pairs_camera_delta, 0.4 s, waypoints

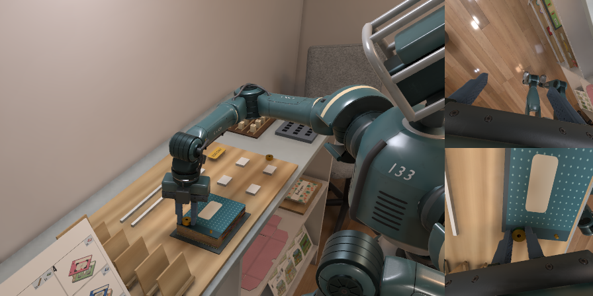R -90 178 1223, -2 87 49, 99 9 -11, 24. L 128 305 607, -2 87 49, -28 -48 83, 110. Base. Camera 827, 2 -87 -49

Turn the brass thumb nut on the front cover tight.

R: position x=+0 y=+0 z=+0 rotation rx=+0.0 ry=-0.2 rz=-0.1 grip=+15 | L: position x=+0 y=+0 z=+0 | base forward=+0 left=+0 turn_left=+0.0
